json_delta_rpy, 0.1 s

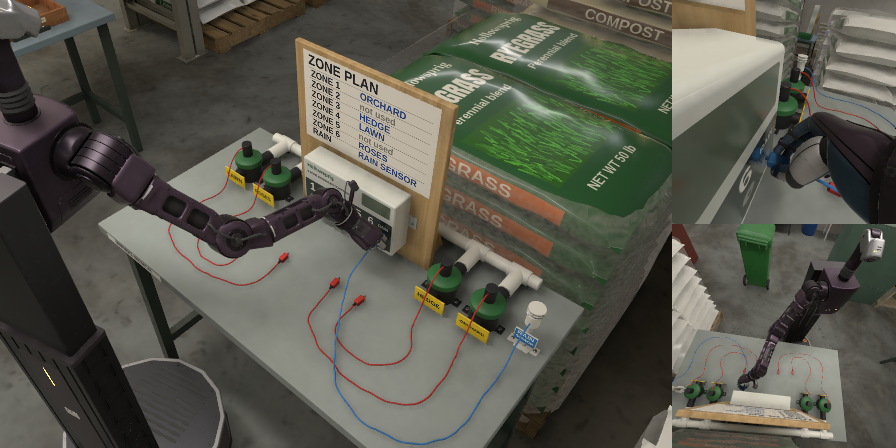R 480 -584 119, 50 -10 -86, -29 -95 -6, 10, tips 11 27 104, 19 49 105, 5 50 104, -9 36 47, -18 35 43. Base. Camera -533 -976 1232, 64 33 -70, 45 -89 0

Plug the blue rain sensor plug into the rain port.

{"arm": {"position": {"x": 0.7, "y": 0.4, "z": 0.0}, "rotation": {"roll": 0.1, "pitch": -0.1, "yaw": 0.1}, "grip": 0.00}}
